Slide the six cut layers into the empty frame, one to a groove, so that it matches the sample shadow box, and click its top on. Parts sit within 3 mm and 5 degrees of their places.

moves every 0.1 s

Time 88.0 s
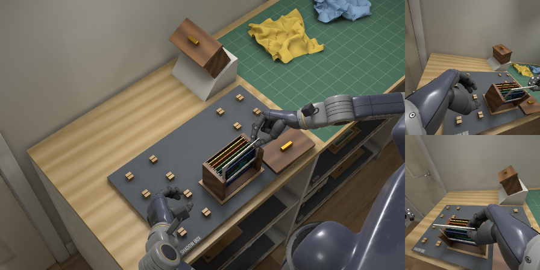C554 R536762438441568456439498579000t515541624i524552625m505553625r490538559l479540552e660735452 L486763393556561556569503428024t515472625i524434625m506434625r491460566l479461559e530770304

R504505502498501503500
R503506501498500502500
R501506500499500501500
R501506500
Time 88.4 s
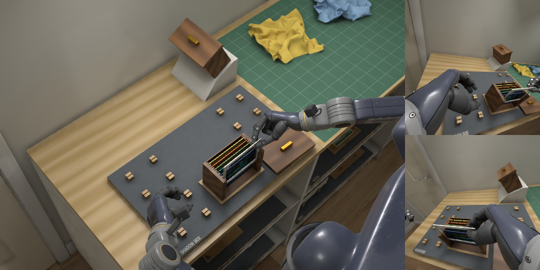C554 R537764438438565455440498580000t515541624i524552625m505553625r490538559l479540551e662737450 L486763393556561556569503428024t515472625i524434625m506434625r491460566l479461559e530770304

R501504500
hold
hold
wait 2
R501505499
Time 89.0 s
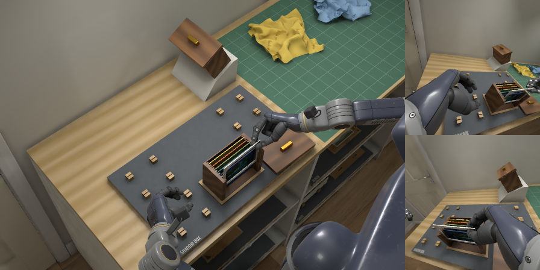C554 R537765438438565455440498580000t515541624i524552625m505553625r490538559l479540552e662737449 L486763393556561556569503428024t515472625i524434625m506434625r491460566l479461559e530770304

R501511499
R500511499e500502499
R500508499
R501505499
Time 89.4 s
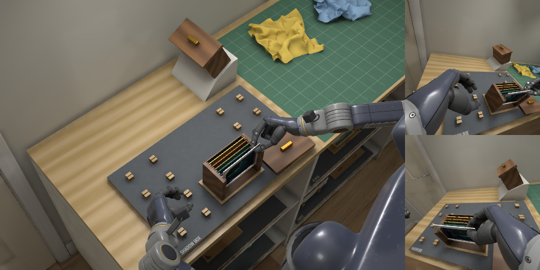C554 R537770438438565455440498580000t515541624i524552625m505553625r490538559l479540551e662739448 L486763393556561556569503428024t515472625i524434625m506434625r491460566l479461559e530770304

hold
hold
hold
Rt501510497i499495498m500495498
R500500500t500501500i500499500m500499500
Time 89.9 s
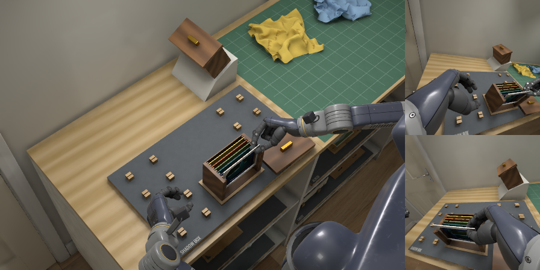C554 R537771438438565455440498580000t515540624i524552625m505553625r490538559l479540551e663739448 L486763393556561556569503428024t515472625i524434625m506434625r491460566l479461559e530770304

Rt500499500i500502500m500502500
R501500499t500498500i500503500m500503500
Rt500497499i500504499m500504499
R501498499t500492500i500509500m500508500r500500502l500499502
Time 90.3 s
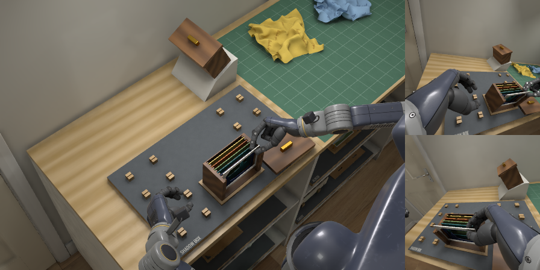C554 R537771438438565455440498580004t515537624i524555625m505556625r490538559l479540552e663739448 L486763393556561556569503428024t515472625i524434625m506434625r491460566l479461559e530770304

R502488501t500488500i500513500m500512500l501498503
R505480503502500498500m501510501r500501505l500499505
R515483509506500494500r500501503
R525490516509500490500l500500502
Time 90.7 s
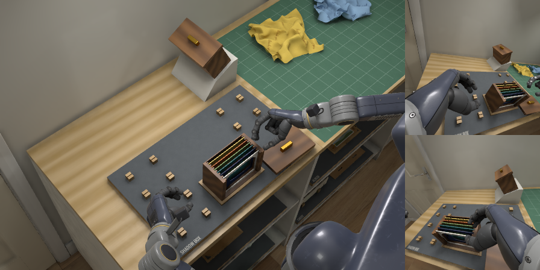C554 R540765441441569458440498580026t514527624i524567625m506567625r490538563l479539556e664732451 L486763393556561556569503428024t515472625i524434625m506434625r491460566l479461559e530770304

R530495520510500488500m500501500r500501501l500500502
R531499521511500487500r500501501e513458507
R531500521511500487500e512459504
R530501520511500487500r500501502l501500502e509462502
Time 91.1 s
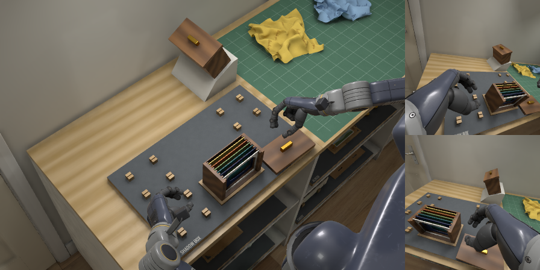C554 R556765452458587473440496580027t515526624i524568625m506568625r490540564l478539558e671714453 L486763393556561556569503428024t515472625i524434625m506434625r491460566l479461559e530770304

R527506519510500488500
R524514516509500490500
R515523510506500494500
R506530504
